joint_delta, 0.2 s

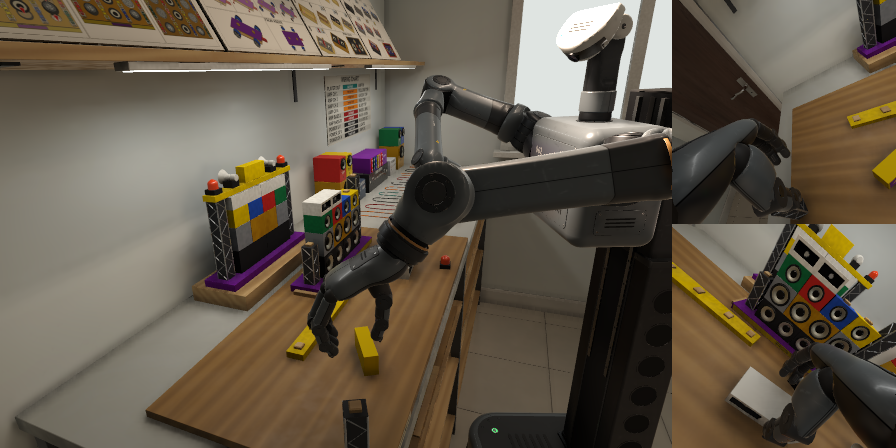R joints 107 54 -102 122 -116 75 -67, 453 -56 74, 0 0 -100, 96 -28 0, 63, tips 17 7 124, 27 86 125, 6 86 125, -16 86 121. L joints 108 109 -115 111 85 -45 32, 567 473 181, 0 -1 -100, -100 -10 0, 43, tips 17 -16 124, 26 -76 124, 6 -76 125, -15 -77 121. Torso joints 629. Base. Camera 544 947 508, 8 -94 -34, -100 -6 -5

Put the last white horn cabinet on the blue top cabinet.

R500500500500500500500501t500500500i500500500m500500500r500500500 L475498503435543519433499t500499500i500501500m500500500r500501500 B500500500
